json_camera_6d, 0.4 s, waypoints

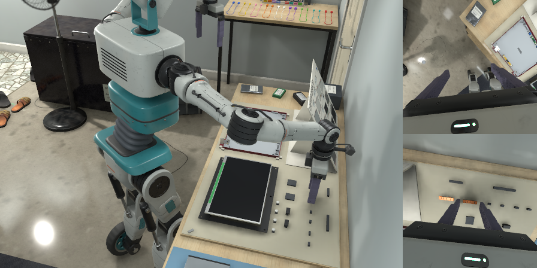R 381 203 1385, -2 82 58, -26 55 -79, 60. L 35 -424 1795, -1 82 58, 64 45 -62, 128. Base. Camera 1003, 1 -82 -58
{"right": {"position": [0.381, 0.203, 1.385], "rotation": [0.964, 0.166, -0.206, -0.264, 0.551, -0.791], "gripper": 0.060}, "left": {"position": [0.035, -0.424, 1.795], "rotation": [0.765, -0.363, 0.532, 0.644, 0.449, -0.619], "gripper": 0.128}, "base": [0.000, 0.000, 0.000]}

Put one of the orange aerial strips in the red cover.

{"right": {"position": [0.381, 0.211, 1.391], "rotation": [0.964, 0.166, -0.206, -0.264, 0.552, -0.791], "gripper": 0.060}, "left": {"position": [0.034, -0.424, 1.795], "rotation": [0.765, -0.363, 0.532, 0.644, 0.449, -0.619], "gripper": 0.128}, "base": [0.000, 0.000, 0.000]}
